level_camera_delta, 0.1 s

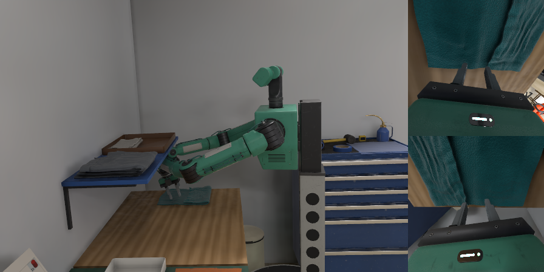R -170 695 2250, 29 96 -2, -95 29 6, 42. L -200 701 2032, 29 96 -2, 96 -29 -6, 42. Base. Camera 753, -1 18 98, 100 5 0

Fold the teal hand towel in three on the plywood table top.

R469501502501500511500 L471500502501500511500 B500500500
